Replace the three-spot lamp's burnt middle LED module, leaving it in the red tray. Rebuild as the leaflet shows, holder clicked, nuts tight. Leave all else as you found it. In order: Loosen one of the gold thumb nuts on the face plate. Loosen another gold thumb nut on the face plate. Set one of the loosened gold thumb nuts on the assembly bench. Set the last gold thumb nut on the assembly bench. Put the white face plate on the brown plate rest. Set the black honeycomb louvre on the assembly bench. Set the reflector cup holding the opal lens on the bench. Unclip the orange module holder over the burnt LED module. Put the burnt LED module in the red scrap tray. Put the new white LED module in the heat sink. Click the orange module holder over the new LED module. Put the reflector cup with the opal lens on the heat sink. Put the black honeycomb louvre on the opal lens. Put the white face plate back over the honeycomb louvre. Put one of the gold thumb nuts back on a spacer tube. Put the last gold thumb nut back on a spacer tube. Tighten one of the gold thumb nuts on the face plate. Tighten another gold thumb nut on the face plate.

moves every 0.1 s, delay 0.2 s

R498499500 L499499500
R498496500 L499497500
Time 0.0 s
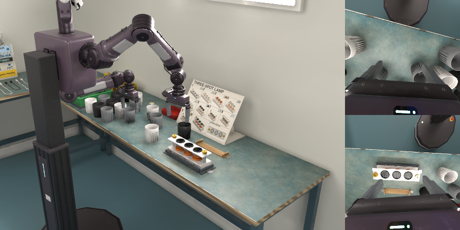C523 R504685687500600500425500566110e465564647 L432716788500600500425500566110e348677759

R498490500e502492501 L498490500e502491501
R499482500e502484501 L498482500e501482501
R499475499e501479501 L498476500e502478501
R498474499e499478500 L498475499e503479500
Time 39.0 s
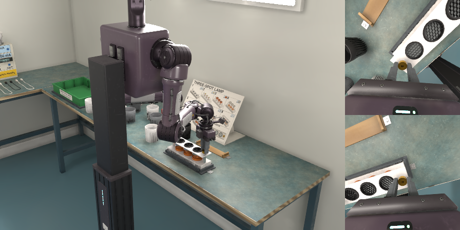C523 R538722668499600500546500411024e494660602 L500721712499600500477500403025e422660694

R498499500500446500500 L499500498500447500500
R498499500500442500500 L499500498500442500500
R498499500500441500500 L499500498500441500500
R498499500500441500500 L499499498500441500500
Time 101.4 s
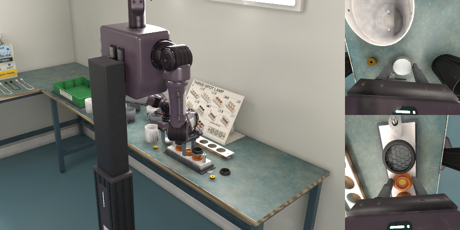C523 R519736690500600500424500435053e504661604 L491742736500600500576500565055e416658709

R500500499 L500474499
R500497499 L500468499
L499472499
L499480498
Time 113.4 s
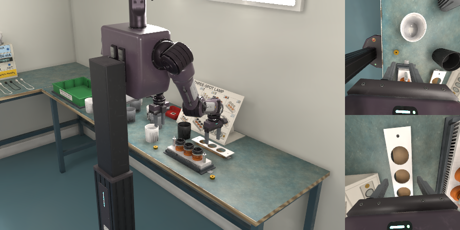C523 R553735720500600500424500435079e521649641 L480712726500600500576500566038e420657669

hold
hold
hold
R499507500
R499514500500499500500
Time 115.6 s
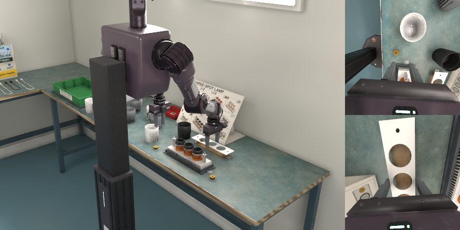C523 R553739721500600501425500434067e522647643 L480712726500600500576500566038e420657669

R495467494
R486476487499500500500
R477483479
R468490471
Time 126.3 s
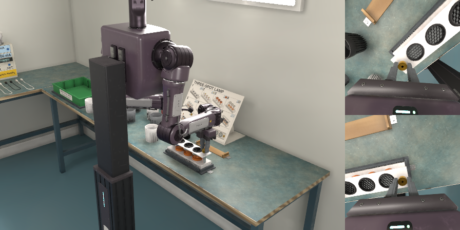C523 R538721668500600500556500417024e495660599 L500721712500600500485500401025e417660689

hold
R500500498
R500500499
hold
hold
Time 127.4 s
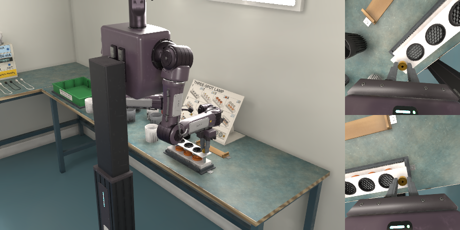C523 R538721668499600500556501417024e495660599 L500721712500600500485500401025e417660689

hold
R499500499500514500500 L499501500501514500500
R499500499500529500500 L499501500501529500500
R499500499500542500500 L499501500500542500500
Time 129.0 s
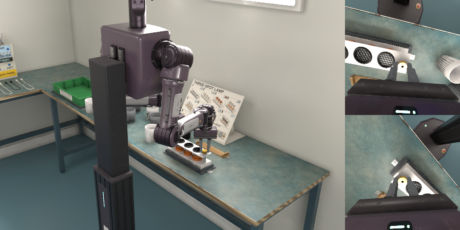C523 R538722668501600501401500511024e492658590 L500722712500600500434500575025e414659687

R499500499500554500500 L499500500500555500500e511502504
R499500500500555500500 L499500500500555500500
R499500500500555500500 L499500500500555500500
R499500500500554500500 L499500500501555500500
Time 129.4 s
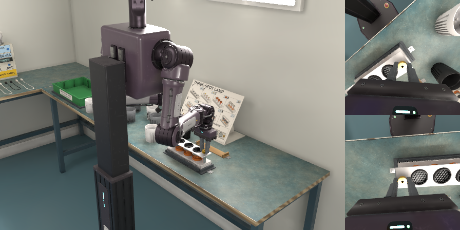C523 R538722668501600500442500581024e493659590 L500722712500600500511500599025e416660688

R499500500500554500500 L499500500501555500500
R499500500500554500500 L499500500500555500500
R499500500500555500500 L499500500500555500500e507501503
R499500500500555500500 L499500500501554500500e501501502
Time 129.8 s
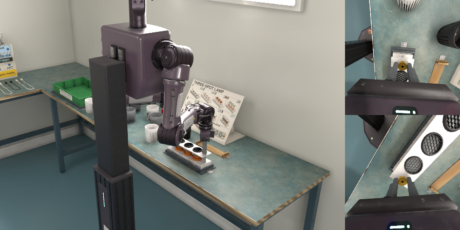C523 R538722668501600500522500598024e495659593 L500722712500600500581500558025e421660690

R499500500500555500500 L499500500500555500500e500501501
R499499500501555500500 L499500500500555500500e501500501
R499499500501554500500e498501507 L499500500500555500500e500500502
R499499500500554500500e499500501 L499500500500555500500e500500501
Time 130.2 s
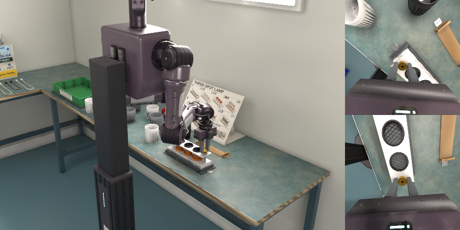C523 R538722668500600499587500549024e498660598 L500722712500600500598500478025e423661690

R499499500500554500500e499500501 L499500500500555500500e499500502
R499499500500555500500e500500501 L499500500500555500500e501501502
R499499500500554500500e500501502 L499500500500553500500e502501502
R499499500500545500500e500501502 L499500500500545500500
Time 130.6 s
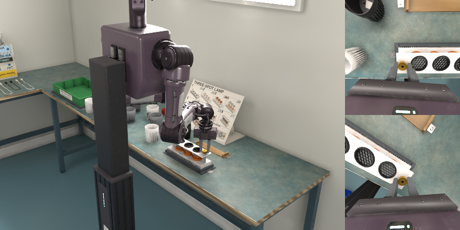C523 R538722668500600500595500469024e497660599 L500722712500600500549500413025e423660690

R499499500500535500510 L499500500500535500510e502500503
R499499500500520500509 L499500500500520500508
hold
hold
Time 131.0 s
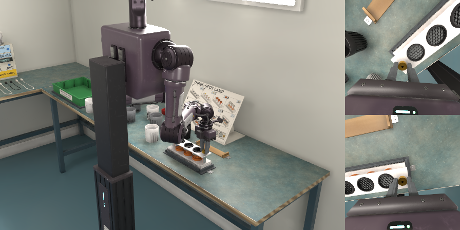C523 R538722668499600500553500415024e497660600 L500722712500600500483500402025e424661691

R499499500500495500500 L499500500500495500500
R500500499500474500500 L499499500500474500500
R500500499500453500500 L499499499500453500500
R499499498500444500500 L500499498500443499500
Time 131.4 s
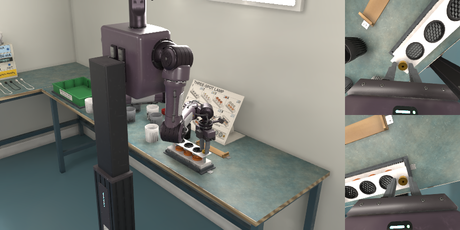C523 R537722668499600500551500414033e497660601 L500722712500600500480500402033e423660691

R499499499501442500500 L499500499501442500500
R499500499501442500500 L499499500501442500500
R499500500500442500500 L500499499500442499500
R500499500500442500500 L500500499500442499500
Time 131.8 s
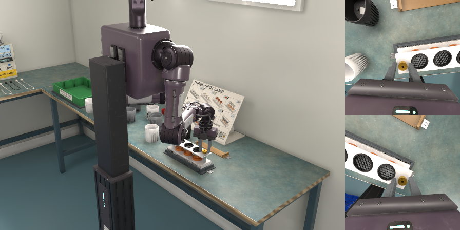C523 R538722668500600499597500476033e496660595 L500722712499600500556500417033e419660688

R500499500501442500500 L499500499500442500500
R500499499501442500500 L499499500500442500500
R499500499500442500500 L499499500501442500500
R499499500500442500500 L499500499501442500500
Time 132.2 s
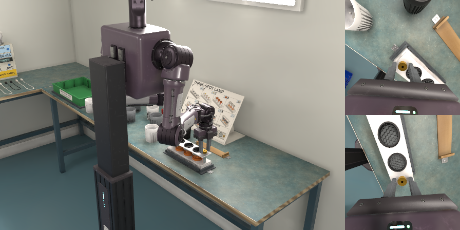C523 R538722668500600500580500560033e494659592 L500722712500600499600500491033e415659687

R499499500500442500500 L500500499500442500500
R499500499500442500500 L500500500500442500500
R499500499500442500500 L500499500500443500500
R499499500500442501500 L499499500500442500500
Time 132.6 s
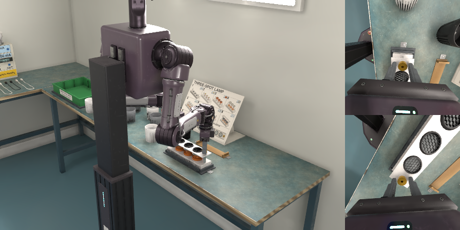C523 R538722668501600500503500600033e493659590 L500722712500600500569500572033e413659687

R500499500500443501500 L499499499500442500500
R500500500500442500500 L499500499500442500500
R499500499500442500500 L499500500500443500500
R499499499500442500500 L499500500500442500500
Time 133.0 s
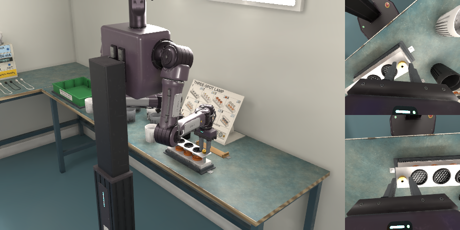C523 R538722668500600500432500573033e492659591 L500722712500600500499500600033e414659688

R499499500500442500500e506503512 L500499499500442500500e513503505
R499500500500442500500 L500499499500442500500
R499500500500442500500 L499500500500442501500
R499499500500442500500 L499500500500442501500
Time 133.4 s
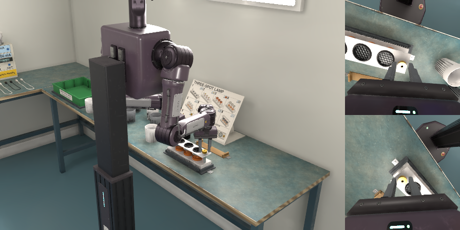C523 R538722668500600500402500482033e494659594 L500722712501600500415500553033e417660689

R499499499500443500500 L499500499500442500500
R499499499500442500500e502501507 L499499499500442500500e506500500
R499500499500442500500e499500504 L499499500500443500500e500500502
R498500499500442500500e498500502 L498500500500442500500e500500502
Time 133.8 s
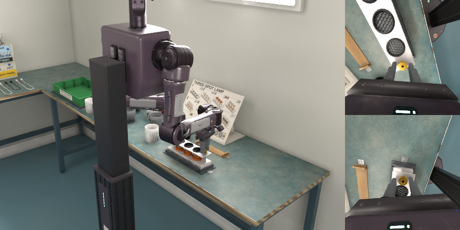C523 R538722668500600501452500412033e498660598 L500722712500600500406500467033e423661689

R499499500500442500500e500500502 L499499499500442500500e500500500
R499499500500442500500e501500503 L500499500500442500500e501499500
R500499500500442500500e501500501 L499500500500441500500e501500499
R500500499500442500500e500500500 L499500499500441500500e501500500
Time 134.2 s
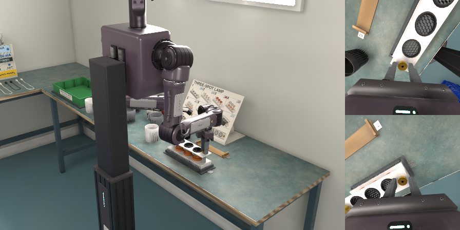C523 R538722668499600500537500407033e497660599 L500722712500600500465500406033e423661690

R499500499500444500483e501500501 L499499499500444500484e502500500
R498499499500455500500 L499499500500456500500
R499499500500469500500e502500503 L499499500500469500500e503500500
R500500500500484500500 L500500499501484500500
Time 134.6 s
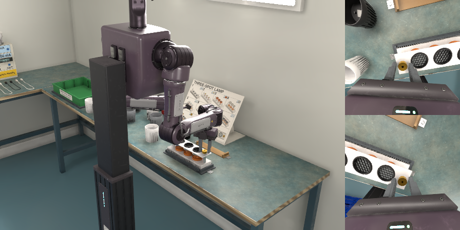C523 R538722668499600500595500469033e497660600 L500722712500600500550500413033e423661690

L499500499
R499500499
R499500499500500500500
L499500500500500500500
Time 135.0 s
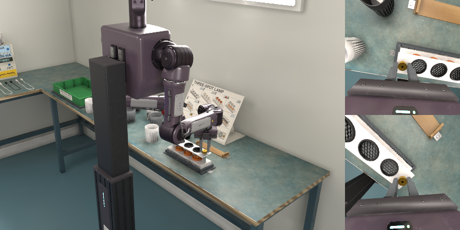C523 R538722668500600499600500498024e498660600 L500722712500600500573500431025e424661690

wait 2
R499500499500514500500 L499500500500514500500
R499500499500530500500 L499500500500530500500
R499500499500543500500 L499500500500543500500
R500500499500552500500 L499500500500552500500
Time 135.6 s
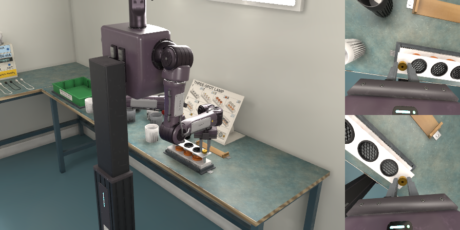C523 R538722668500600500600500490024e497660600 L500722712500600500567500426025e423660690

R499500499500556500500 L499500500500555500500
R499500499500556500500 L499500500500556500500
R499500499500556500500 L499500500500557500500
R499500499500557500500 L498500500500556500500
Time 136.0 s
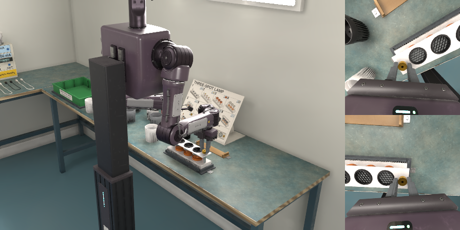C523 R538722668499600500567500426024e494660596 L500722712500600500500500400025e419660689

R499500499500557500500 L498500500500556500500
R499500499500557500500 L498500500500557500500
R499500499500556500500 L498500500500557500500
R499500499500556500500 L498500500500556500500
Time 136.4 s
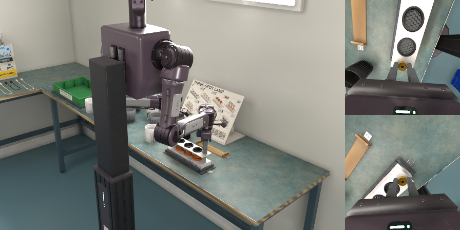C523 R538722668500600500489500401024e492659593 L500722712500600500425500434025e415659688

R499500499500556500500 L498500500501556500500
R499500499500556500500 L498500500501557500500
R499500499500555500500 L498500500500557500500
R499500500500555500500 L498500500500556500500
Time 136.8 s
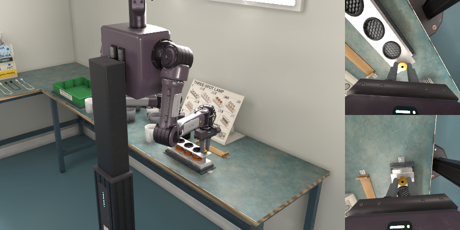C523 R538722668500600501417500444024e491658590 L500722712500600500401500513025e413659688

R499500500500555500500 L498500500500556500500
R499500500500556500500 L499500500500556500500
R499500500500556500500 L499500501501557500500
R499500500500555500500 L499500501501556500500
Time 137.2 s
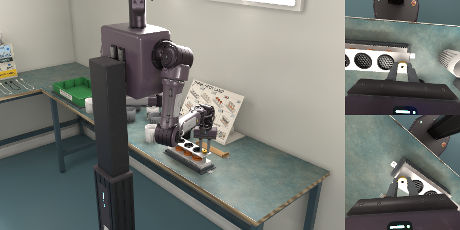C523 R538722668500600500403500525024e492659590 L500722712500600500445501583025e413659687

R499500500500555500500 L499500501500556500500
R499500500500556500500e506503513 L499500501501556500500e513503506
R499500500500556500500 L499500501501556500500
R499500500500555500500 L499500501501556500500
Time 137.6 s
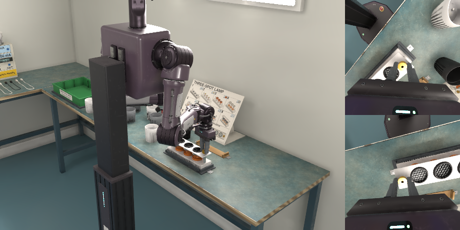C523 R537722668501600500455500589024e494659592 L500722712500600499527501596025e416660687

R499500500500556500500 L499500501501556500500
R499500500500556500500e503501511 L499500501501556500500e508501507
R500500500500555500500e501500506 L499500501501556500500e503500504
R500500500500555500500e500500503 L499500500501556500500e501500504
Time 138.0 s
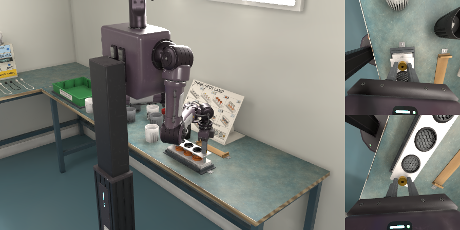C523 R537722668500600500538500592024e497660598 L500722712500600499590500543025e422661690

R500500500500555500500e499500502 L499500500500555500500e500500503
R500500500500556500500e499500503 L499500500500556500500e500500502
R500500500500556500500e500500503 L499500500500556500500e500500502
R500500500500556500500e499500502 L499500500500556500500e500500501
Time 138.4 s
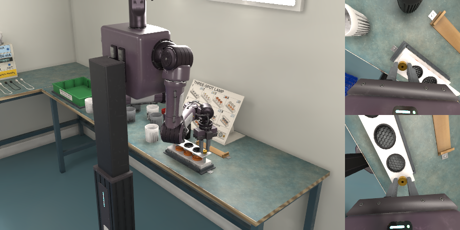C523 R538722668500600499594500533024e497660599 L500722712500600500592500461025e423661691

R500500500500556500500e499500502 L499500500500556500490e500500501
R500500500500554500500e499501503 L499500500500554500500e501500501
R500500500500546500500 L499500500500546500500
R500500500500536500510e500500504 L499500500500536500510e503500503
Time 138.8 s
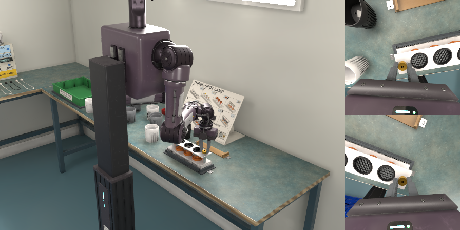C523 R538722668499600500587500450024e497660600 L500722712500600500530500405025e423660691

R500500500500520499508 L499500500500520500508
hold
hold
R499499500500496500500 L499500500500495500500
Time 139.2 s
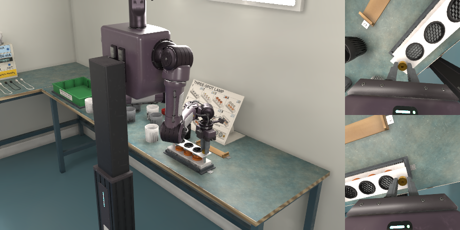C523 R538722668499600500549500413024e497660601 L500722712500600500478500403025e424661692

R499499499500475500500 L499499500500475500500
R499499499500453500500 L499499499500453500500
R499499498500443500500 L499499498500443500500
R499499499500442500500 L499499499501442500500
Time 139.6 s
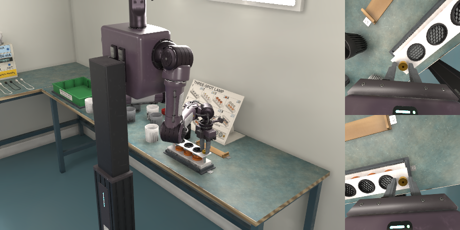C523 R538722669500600500562500422032e497660599 L500722713499600500493500400033e423661691

R499500499500442500500 L500499500501442500500
R499500500501442501500 L500500500500442499500
R500500500501442501500 L499500499500442499500
R499499500501442500500 L499500499501442500500
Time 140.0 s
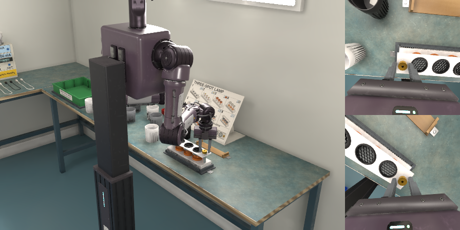C523 R538722668500600499600500498032e496660594 L500722712499600500573500431033e418660688

R499499499500442500500 L499499500501442500500
R499500499500442500500 L499499499500442500500
R500499499501442500500 L500500499500443500500
R499499500501442500500 L500500500500442500500
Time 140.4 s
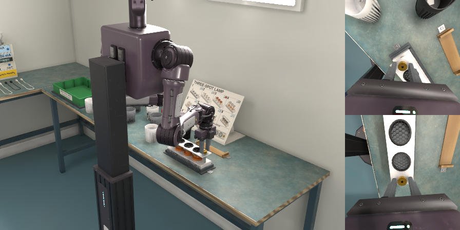C523 R538722668500600499564501577032e494659591 L500722712500600500599500514033e414659687

R499500500500443500500 L500499500501442500500
R499500499500442500500 L499499499500442500500
R499499499500442500500 L499499500500442500500
R499499499500442500500 L499500499500442500500
